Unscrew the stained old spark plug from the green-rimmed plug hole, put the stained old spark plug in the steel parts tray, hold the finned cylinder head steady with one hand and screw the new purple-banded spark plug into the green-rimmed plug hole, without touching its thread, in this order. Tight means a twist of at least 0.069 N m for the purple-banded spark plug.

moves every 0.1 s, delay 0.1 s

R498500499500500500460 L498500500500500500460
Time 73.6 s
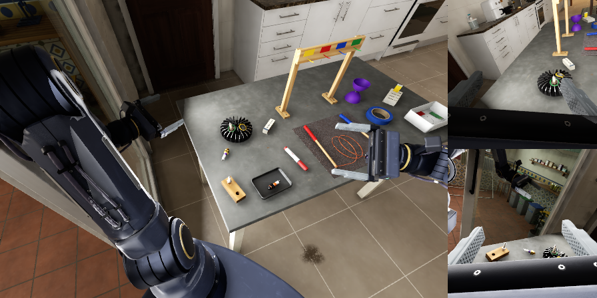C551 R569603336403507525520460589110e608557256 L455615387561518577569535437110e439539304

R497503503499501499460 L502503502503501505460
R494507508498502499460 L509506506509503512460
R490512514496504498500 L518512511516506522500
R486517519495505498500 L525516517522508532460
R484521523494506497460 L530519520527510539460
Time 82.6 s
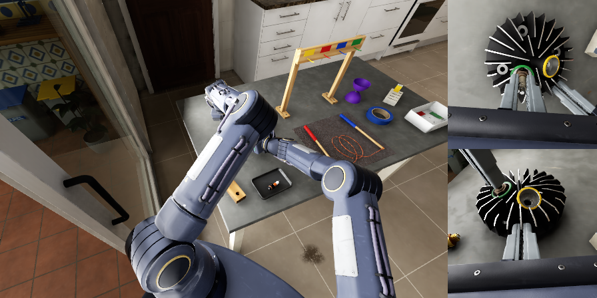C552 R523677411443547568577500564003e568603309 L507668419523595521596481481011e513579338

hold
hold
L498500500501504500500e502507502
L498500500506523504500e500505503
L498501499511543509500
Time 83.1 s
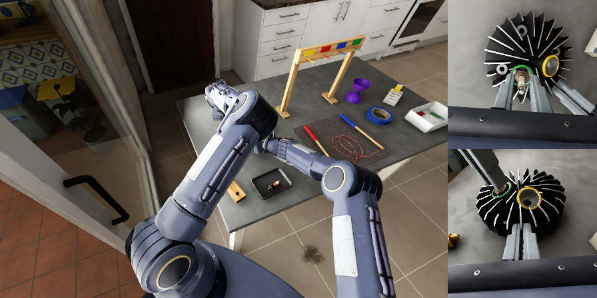C552 R523677412443547568577500564003e568603309 L507668419523595521596481479021e513579338

L499500499513553512500
L498500499514556512500e494498503
L498500500514556512500
L498500499514556512500
L499499500514557512500e492498504
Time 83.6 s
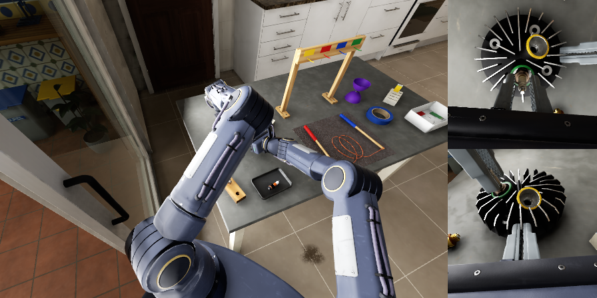C552 R523677411443547568577500564003e568603309 L507668419523595520544508411021e510576338

L499500499514557512500
L499500500514556512500
L498500499514556512500e492498505
L498500499514556512500
L499500499513556512500
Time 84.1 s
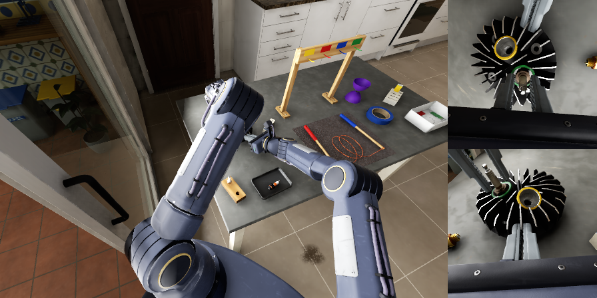C552 R523677411443547568577500564003e568603309 L507668419523595521446530422021e504572339

L499500500514557512500e490499505
L498500500514557512500
L499500499514557512500
L498499499513556512500e489499505
L498500499514556512500
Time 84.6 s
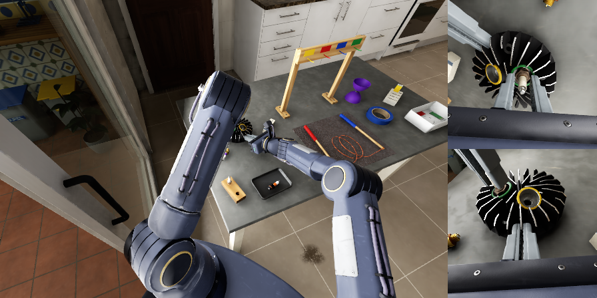C552 R523677411443547568577500564003e568603309 L507668419523595521405518524021e496568341

L499500499514556512500
L499500499514556512500e489501505
L499500499514556512500
L498500499514557512500
L498500499513556511500e488503506
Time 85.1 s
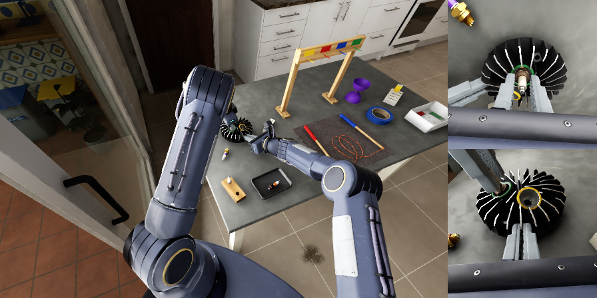C552 R523677411443547568577500564003e568603309 L507668419523595521461490591021e489566342

L499500500514557512500
L499500499514556512500
L498499499514556512500
L498500499513552511479
L499500500509534507500
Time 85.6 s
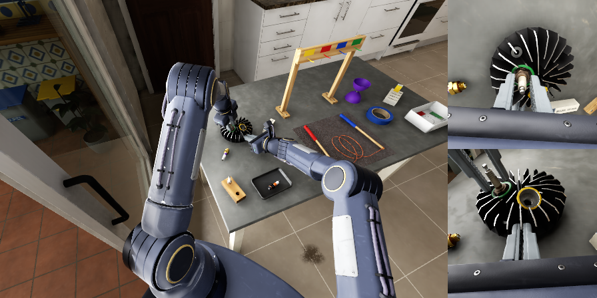C552 R523677411443547568577500564003e568603309 L507668418523595520566470569021e479565344

L499500500503514502500
hold
L499500499499496499500
L499500499494476495500e515504500
L499500499489454490500
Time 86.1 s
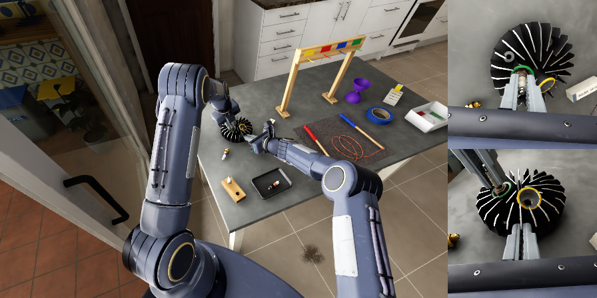C552 R524677411443547568577500564003e568603309 L507668419523595520579469553010e478565344

L499500499486442487500
L499500499485440487500
L499500499485441487500e524508499
L499500499485440487500
L499500500485440488500
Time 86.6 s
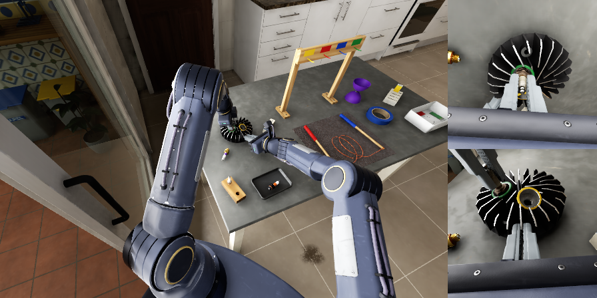C552 R523677411443547568577500564003e568603309 L507668419524595521495480598011e486565343

L498501500485440488500
L498501499485441487500e521511499
L498501499485440487500
L498501499485440487500
L499500500485441487500
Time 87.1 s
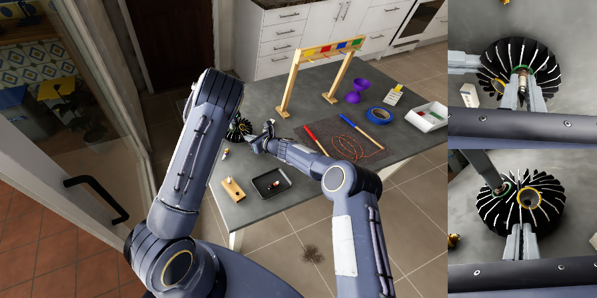C552 R523677412443547568577500564003e568603309 L507668419523595521407516532011e497568340

L499500500485441487500e518513499
L499500499485441487500
L499500499486440487500
L499500499485439487500e516513499
L499500500485441487500
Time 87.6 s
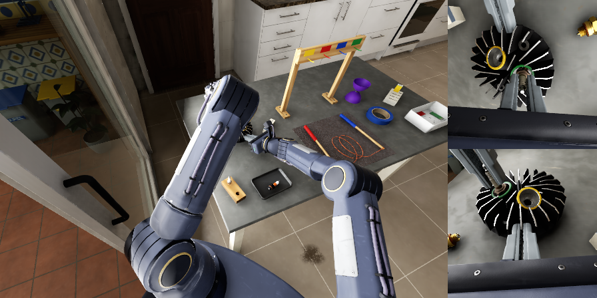C552 R523677411443547568577500564003e568603309 L507668419523595520434531431010e504572339

L499500499485440487500
L499500500485440487500e514514499
L499500499485440487500
L499500500485440488500
L499500500485441488500e511514500
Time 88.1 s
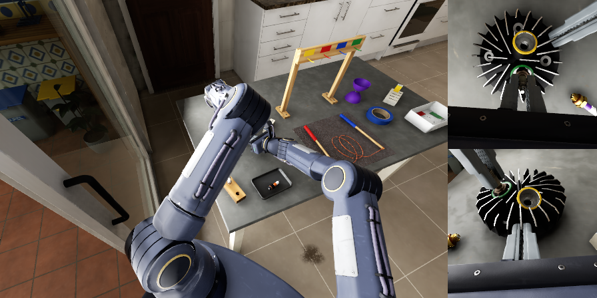C552 R523677412443547568577500564003e568603309 L507668419524595520526514405010e509576338

L499500500486441488500
L499500500486441487500
L499500500486441487500e508512501
L499500500486444488500
L499500500491464492500
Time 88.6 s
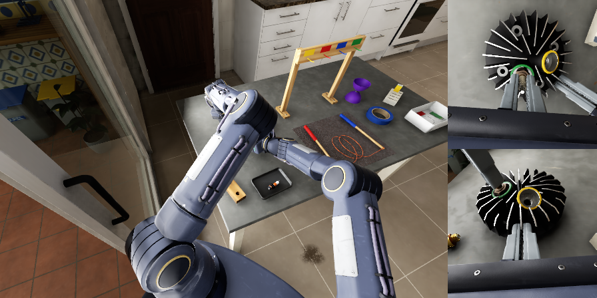C552 R523677412443547568577500564003e568603309 L507668419523595521597479489010e514580337

L499500500497487497500
hold
L499500500500500500500
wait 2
L499500500500501500511
hold
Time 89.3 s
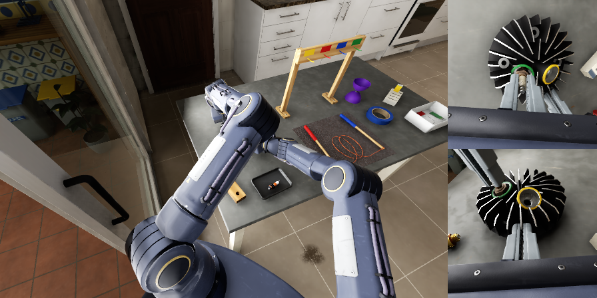C552 R523677412443547568577500564003e568603309 L507668419523595520596474511010e514580337

hold
hold
hold
hold
L498500499501504500500
L498500499506524505500e500503502
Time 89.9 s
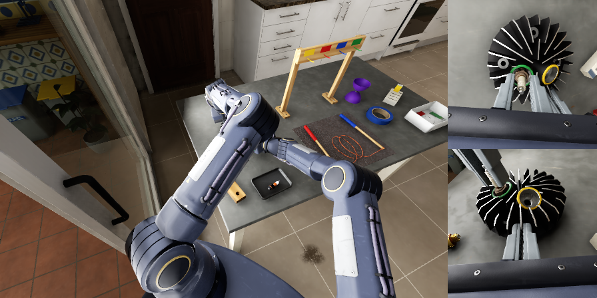C552 R523677411443547568577500564003e568603309 L507668419523595520596474511021e514580337

L498500499512545509500
L499500499515557512500e496498502
L498500499515559513500
L499501499514560513500e495499503
L498500500515560512500
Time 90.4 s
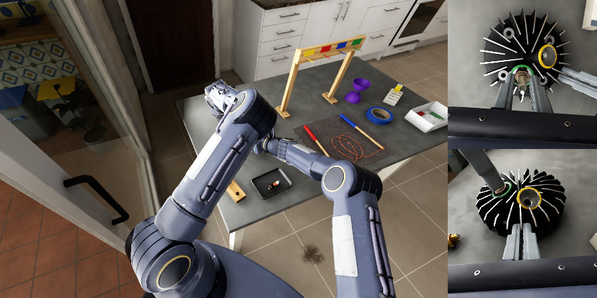C552 R523677412443547568577500564003e568603309 L507668418523595521579494439021e512578338

L498500500515560512500
L498500499515559513500e493498503
L499500499515559513500
L499500499515560513500
L498499499514559512500e491498505
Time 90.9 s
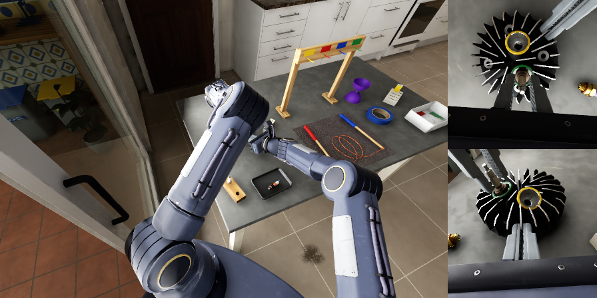C552 R523677411443547568577500564003e568603309 L507668419523595521473527408021e505573339

L498500499515560513500
L499500499515560513500
L499500499515560513500
L498500500514560513500e490500505
L498500499514559513500
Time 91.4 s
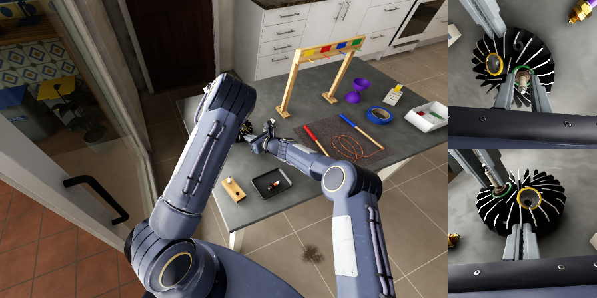C552 R523677411443547568577500564003e568603309 L507668419523595521406528479021e500569340

L499500499514559512500
L498500499515559512500e488499505
L498500500515560512500
L499500499515560513500
L499499500515559513500
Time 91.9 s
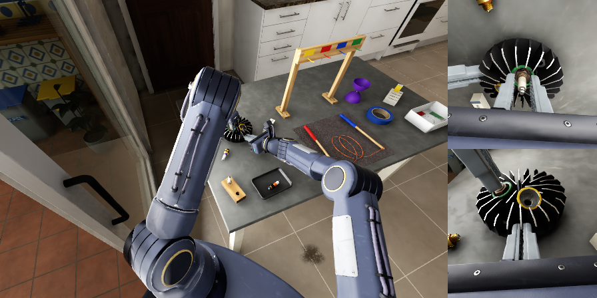C552 R523677411443547568577500564003e568603309 L507668419524595520444496583021e490566342

L499500499515559513500e488501505
L498500499514558512500
L499500499514559512500
L498500500515559512500e487503506
L499500499514556512479
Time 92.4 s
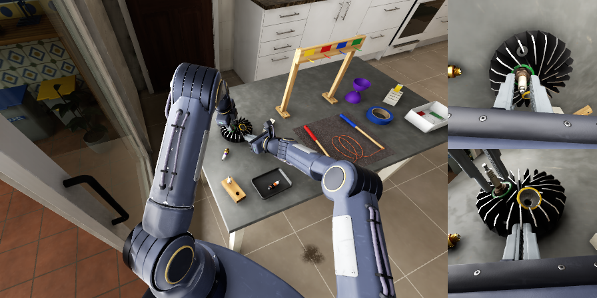C552 R523677411443547568577500564003e568603309 L507668419523595520537472589021e483565343

L499500499509535507500
L499500500504514502500
L498500499
L499500499500500500500
hold
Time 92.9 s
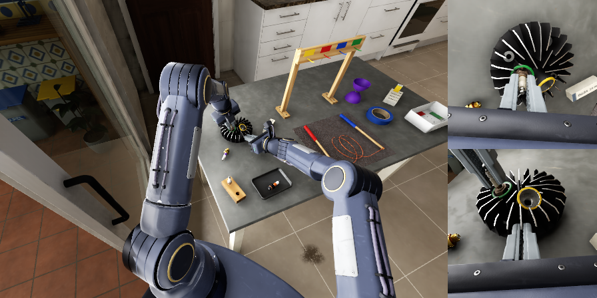C552 R523677411443547568577500564003e568603309 L507668419524595521580469552010e478565344

L499500499499496499500
L499500499494476495500
L499500499488454490500
L499500499486443488500e523506499
L499500499485441487500
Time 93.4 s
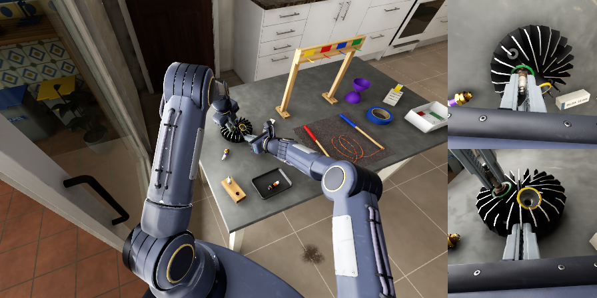C552 R523677411443547568577500564003e568603309 L507668419524595521547470583010e483565343

L499500499485441487500
L499500499485441487500e523509498
L499500499485440487500
L499500499485440487500
L499500499485441487500
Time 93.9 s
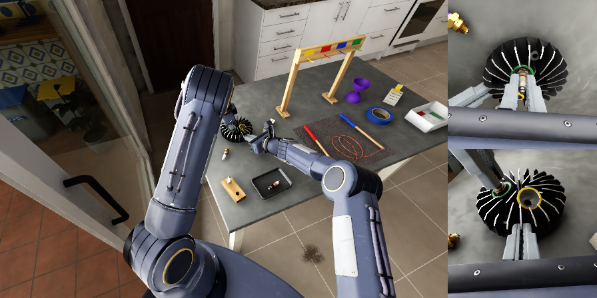C552 R523677411443547568577500564003e568603309 L507668419524595521453492588010e491566341

L499500500484440487500e522512499
L499500500485441487500
L499500500485441487500
L499500500485442487500
L498500500485440487500e518514499
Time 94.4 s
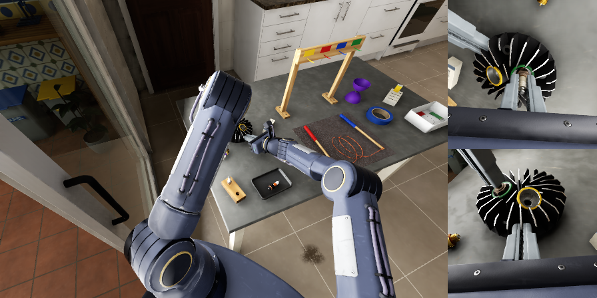C552 R523677412443547568577500564003e568603309 L507668419523595521404526490010e500570340

L498500500485439487500
L498500499485440487500
L498500499485440487500
L498500499486442488500e515514499
L498500499485440487500
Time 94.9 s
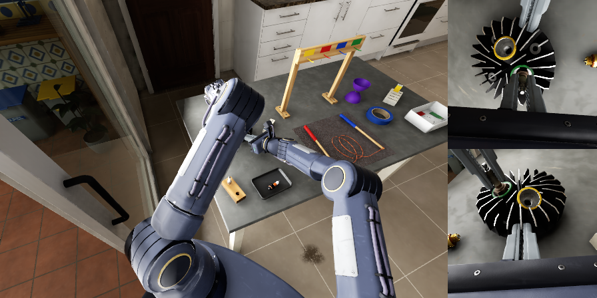C552 R523677411443547568577500564003e568603309 L507668419524595521473527408010e507574338

L498500499485441487500
L498500499485440487500e512514500
L498500499485440487500
L498500499485441488500
L498500499484440487500e510514501
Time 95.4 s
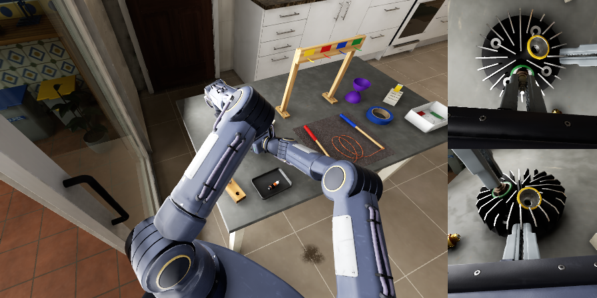C552 R523677411443547568577500564003e568603309 L506667419524595521572497431010e512578337

L498500499485440487500
L499500499486444488500
L499500499490464492500
hold
hold
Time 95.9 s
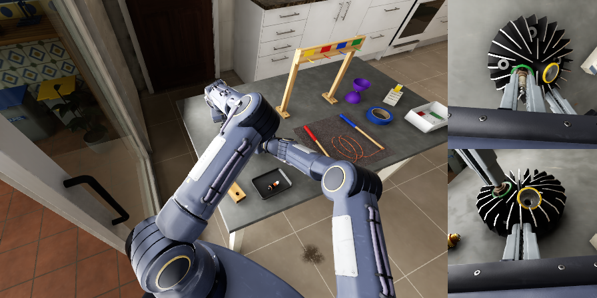C552 R523677411443547568577500564003e568603309 L506668419523595521596474508010e514580337

L499500499500500500500
hold
hold
L499500499500500500511
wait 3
L498500499501504501500
